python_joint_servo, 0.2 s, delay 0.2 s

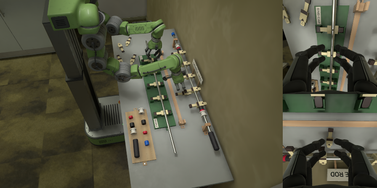R joints 10 -4 41 77 140 122 37, 554 -269 102, 26 -1 -96, -3 100 -2, 23, tips 19 -20 145, 18 19 145, -18 19 145, -18 -19 145. L joints -29 -15 76 48 121 151 -33, 425 -5 135, -11 0 -99, 99 0 -11, 25, tips 19 21 147, 18 -21 146, -18 -20 146, -18 21 146. Torso joints 799. Base. Camera 179 -1058 1231, 9 56 -82, 99 -17 -1
right.servo_j([0.168, -0.069, 0.716, 1.341, 2.441, 2.135, 0.646])
right.gripper.move(0.023)
right.move_thumb(0.019, -0.020, 0.145)
right.move_index(0.018, 0.019, 0.145)
right.move_middle(-0.018, 0.019, 0.145)
right.move_ring(-0.018, -0.019, 0.145)
left.servo_j([-0.499, -0.261, 1.324, 0.834, 2.107, 2.634, -0.574])
left.gripper.move(0.025)
left.move_thumb(0.019, 0.021, 0.147)
left.move_index(0.018, -0.021, 0.146)
left.move_middle(-0.018, -0.020, 0.146)
left.move_ring(-0.018, 0.021, 0.146)
torso.move(0.799)
base.move(0.000, 0.000, 0.000)

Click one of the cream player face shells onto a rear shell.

right.servo_j([0.148, -0.153, 0.629, 1.405, 2.575, 1.857, 0.798])
right.gripper.move(0.029)
right.move_thumb(0.019, -0.022, 0.147)
right.move_index(0.018, 0.023, 0.147)
right.move_middle(-0.018, 0.023, 0.146)
right.move_ring(-0.018, -0.023, 0.146)
left.servo_j([-0.497, -0.259, 1.329, 0.829, 2.104, 2.638, -0.578])
left.gripper.move(0.026)
left.move_index(0.018, -0.021, 0.147)
torso.move(0.797)
